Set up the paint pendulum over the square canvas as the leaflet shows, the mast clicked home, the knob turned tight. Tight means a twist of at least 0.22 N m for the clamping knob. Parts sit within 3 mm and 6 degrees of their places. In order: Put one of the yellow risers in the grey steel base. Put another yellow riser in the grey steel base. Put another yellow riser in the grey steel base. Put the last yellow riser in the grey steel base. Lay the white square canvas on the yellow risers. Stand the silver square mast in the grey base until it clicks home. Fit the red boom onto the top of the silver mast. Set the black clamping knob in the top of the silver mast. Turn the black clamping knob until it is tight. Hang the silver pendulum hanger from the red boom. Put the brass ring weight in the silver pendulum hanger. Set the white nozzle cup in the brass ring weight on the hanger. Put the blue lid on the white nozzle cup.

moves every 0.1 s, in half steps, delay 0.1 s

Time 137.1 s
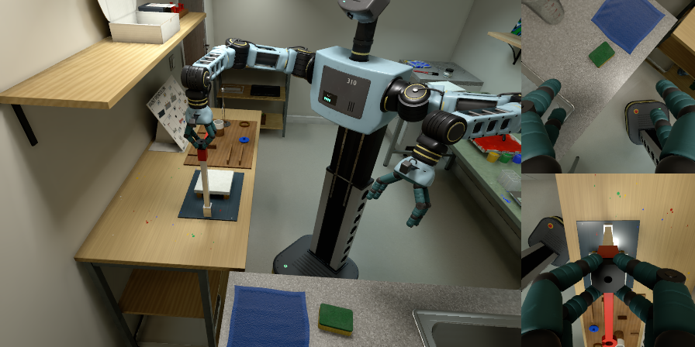C537 R458634472500600500400500505010t519487629i519513629m481513629r481488629e483580545 L591627391466591474440500580099t519558631i519443631m481442631r481558631e681579435

Ri502465476m502466476r502535476
Ri502465476m502466476r502534476
Ri502465476m502466476r502534476
R500502504500514500500t499520490i502467477m502467478r502533478
R500502504500538500500t499519491i502468479m502468480r502532480
R500502504500572500500i502468480m502469480r502531480
R500502504500606500500t499518491i502469480m502469480r502531480
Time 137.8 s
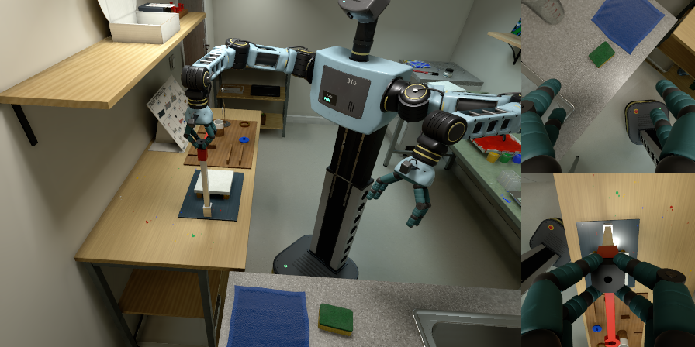C537 R458634472500600500401500516010t519487629i519513629m481513629r481488629e483580545 L592627392466591474440500580099t519558631i519443631m481442631r481558631e681579435

R500502504500630500500t499518492i502469481m502470481r502531481
R500502504498644500500i502470481m502470482r502530482
R500502504498648500500i502470482m502470482r502530482e502490498
R500502504498650498500i502470482m502470482r502530482
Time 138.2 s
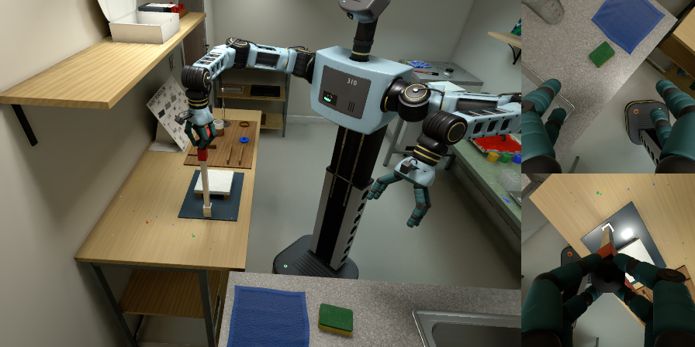C537 R458634472499600500434500575010t519487629i519513629m481513629r481487629e483579545 L592627391466591474440500580099t519558631i519443631m481442631r481558631e681579435

R500500504498650498500t499518492i502471482m502471482r502529482
R500500504500650498500t499517492i502471483m503471483r503529483
R500502504500650498500i503471483m503472483r503529483
R500502504500650500500i503472483m503472483r503529483
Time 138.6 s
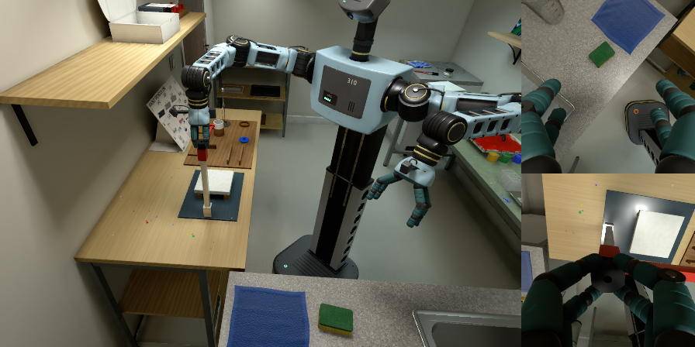C537 R458634472500600500511500599010t519486629i519513629m481513629r481487630e484578545 L591627392466591474440500580099t519558631i519443631m481442631r481558631e681579435

R500500504500650500500i503472483m503472483r503529483
R500500504500650500500i503472483m503472483r503529483e506486496
R500500504500650498500i503472483m503472483r503529483
R500500504500650498500i503472483m503472483r503529483
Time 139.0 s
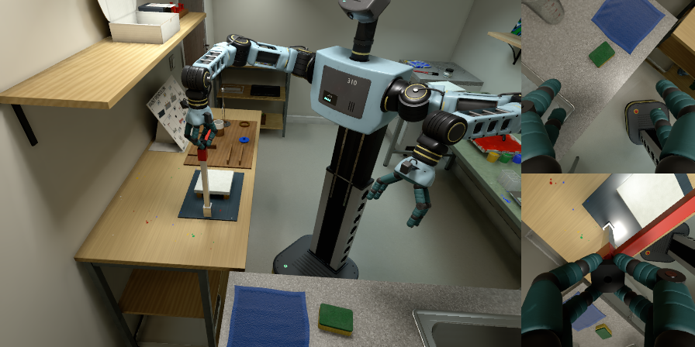C537 R458634472500600500581500559010t519487629i519513629m481513629r481487630e484576545 L591627391466591474440500580099t519558631i519443631m481442631r481558631e681579435

R500500504500648498500i503472483m503472483r503529483
R500500504500648500500i503472483m503472483r503529483
R500500504500648500500i503472483m503472483r503529483
R502500504498650500500i503472483m503472483r503529483
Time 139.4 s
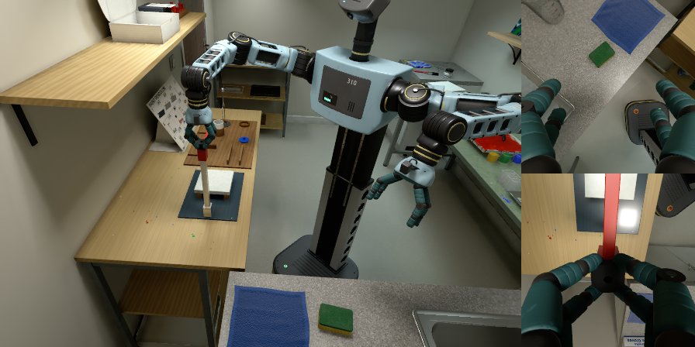C537 R458634472500600500598500481010t519487629i519513629m481513629r481487630e485575544 L591627391466591474440500580099t519558631i519443631m481442631r481558631e681579435

R500500504498650500500i503472483m503472483r503529483
R500500504498650498500i503472483m503472483r503529483e505486494
R500500504500634498500i503472483m503472483r503529483
R502500504500612498500i502473484m502473484r502528484
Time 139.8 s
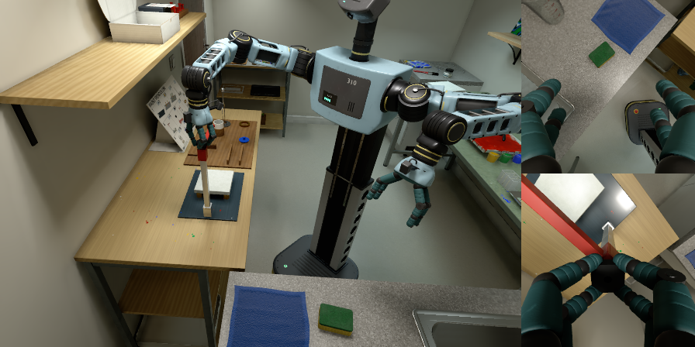C537 R458634472500600500552500415010t519487629i519513629m481513629r481487630e486573544 L591627392466591474440500580099t519558631i519443631m481442631r481558631e681579435

R502500504500580500500t499508497i501486494m501486494r501514494
R502502504500548500500t500499500i500501500m500501500r500499500
R502502504500524500500t500498500i500502500m500502500r500498500
R502502504500512500500t500496500i500504500m500504500r500496500
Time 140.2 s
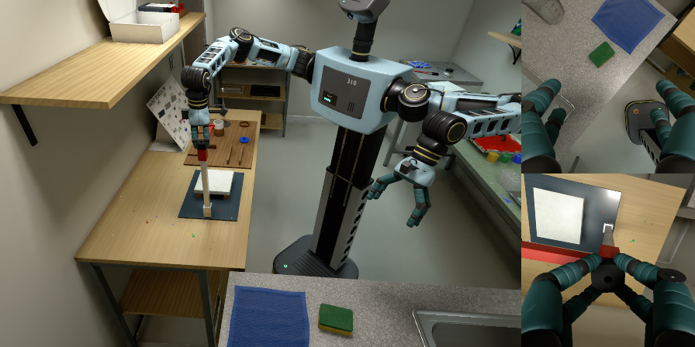C537 R458634472500600500511500401013t519485630i519515630m481515630r481486630e486572544 L591627392466591474440500580099t519558631i519443631m481442631r481558631e681579435

R500502504500490500500t500493500i500506500m500506500r500493500
R500502504500464500500t500492501i500508501m500508501r500491501
R500500504498430500500i500507501m500508501r500492501
R500500504498402500500t500497501i500504501m500504501r500496501
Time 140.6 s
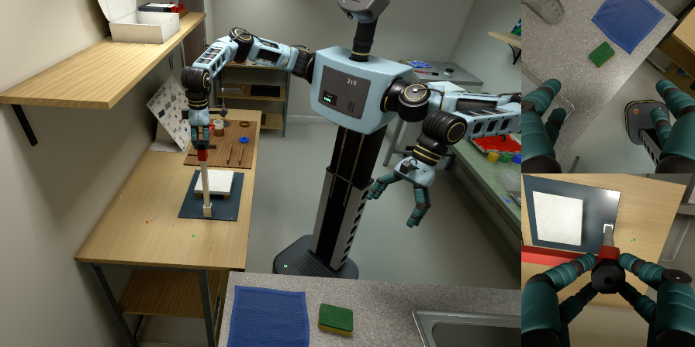C537 R458634472500600500518500402027t519478630i519521630m481521630r481479630e486572544 L591627391466591474440500580099t519558631i519443631m481442631r481558631e681579435

R502500504500380500500
R502498504500370500500
R500498504500366502500
R500498502500364502500m500499500r500501500
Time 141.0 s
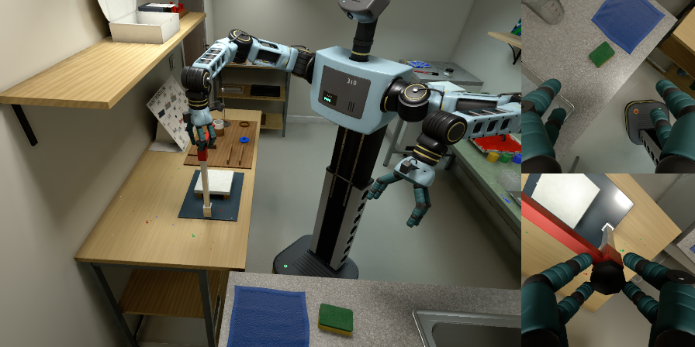C537 R458634472500600500574500433031t519476631i519524631m481524631r481476631e485574544 L591627392466591474440500580099t519558631i519443631m481442631r481558631e681579435

R500500504500376502500t500510500i500491500m500495500r500505500
R500500504500394500500
R500500504500426500500t500504500i500496500m500495500r500505500
R502498502500458500500i500496500m500495500r500505500
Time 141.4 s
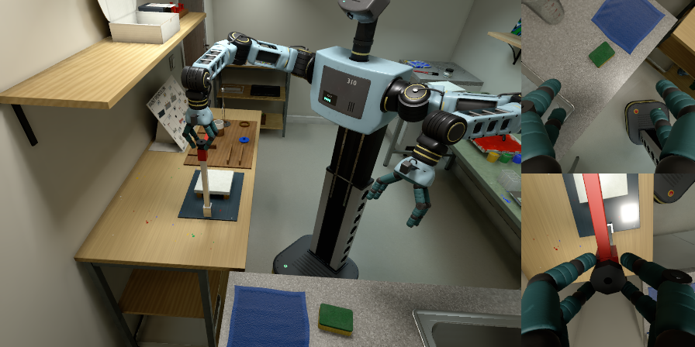C537 R458634472500600500600500493017t519484631i519517631m481520631r481480631e484576545 L591627392466591474440500580099t519558631i519443631m481442631r481558631e681579435

R502498502t500498500m500495500r500505500
Rt500506498i500492497m500492497r500508497
R500500504500498500500t500517493i500478489m500478489r500522489
R500500504t500525487i500466478m500466479r500534478
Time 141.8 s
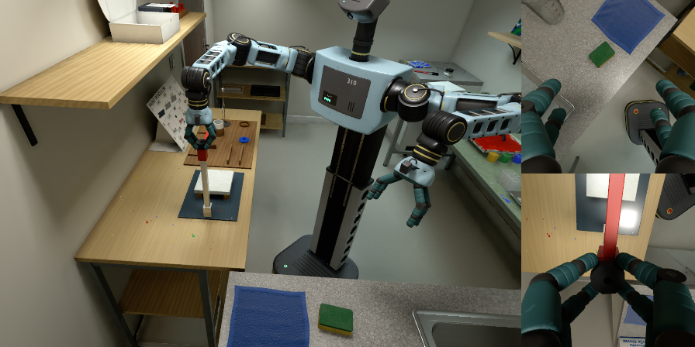C537 R458634472500600500600500505015t519484630i519515630m481515630r481484631e484576545 L591627391466591474440500580099t519558631i519443631m481442631r481558631e681579435

Rt500524487i500465477m500466478r500534478
R502496504500506500500t499521489i500467479m500468480r500532480
R502496504500526500500t499521489i500466478m500467479r500532480
R502496504500552500500e504492496
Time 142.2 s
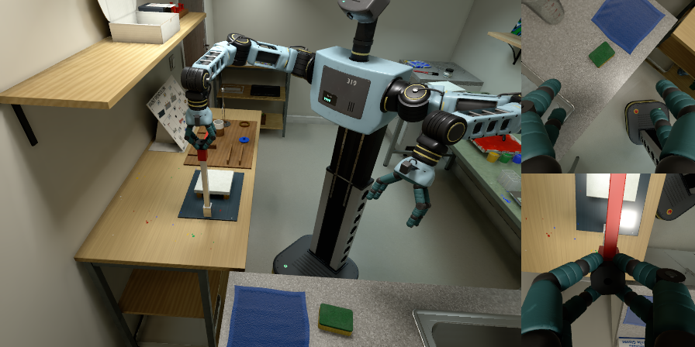C537 R458635472500600500600500504009t519487629i519513629m481513629r481487629e484576544 L591627391466591474440500580099t519558631i519443631m481442631r481558631e681579435

R500496504498584500500t499522489
R500496504498610500500
R500496504500626500500
R502496504500632500500
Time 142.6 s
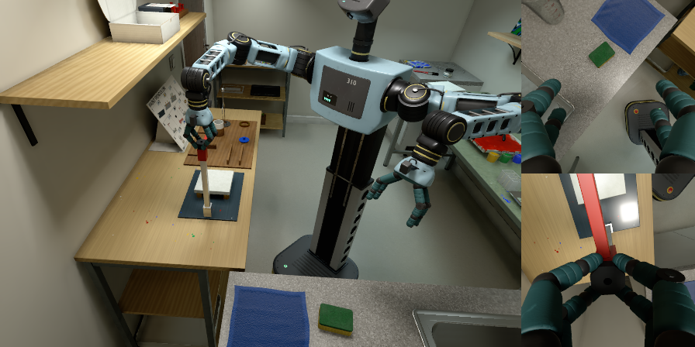C537 R458635472500600500591500459009t519487629i519512629m481513629r481487629e485575545 L591627391466591474440500580099t519558631i519443631m481442631r481558631e681579435

R500496504500634500500
R500496504500630500500t499521489i500468479m500469480e507484493
R500496504500614500500r500531481
R502496504500592500500t499515493i500476487m500477488r500523488
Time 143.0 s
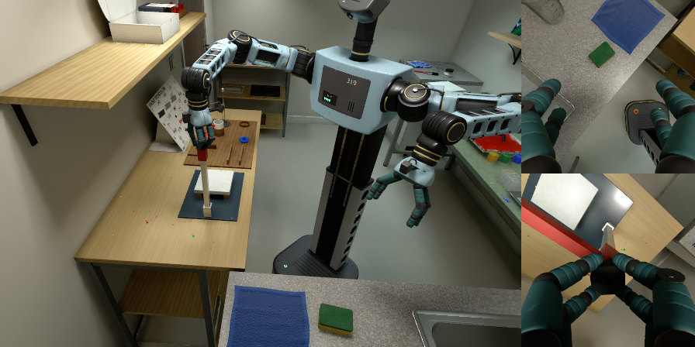C537 R458635472500600500541500409009t519487629i519512629m481513629r481487629e486573544 L591627391466591474440500580099t519558631i519443631m481442631r481558631e681579435

R502496504498560500500t500504498i500493497m500493497r500507497
R502496504498534500500t500499500i500501500m500501500r500499500
R500496504500516500500t500497500i500503500m500503500r500497500
R502498504500502500500t500495500i500506500m500505500r500495500
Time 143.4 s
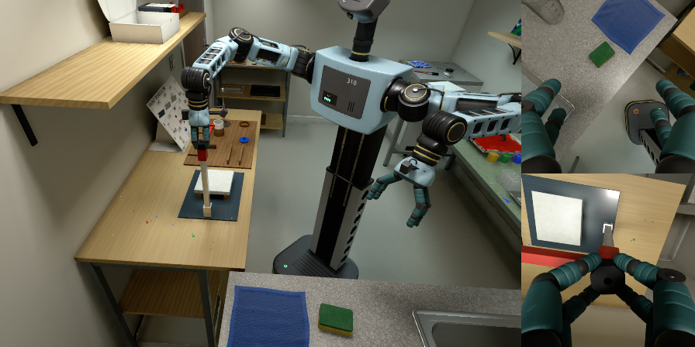C537 R458635472500600500508500400013t520485629i519515630m481515630r481485630e486572544 L591627391466591474440500580099t519558631i519443631m481442631r481558631e681579435

R502498504500478500500t499493501i500508501m500507501r500493501
R502500504500450500500t499492501i500509501m500508501r500492501
R500500504500414500500t499495501i500505501m500505501r500495501
R500500504500388500500t500498501
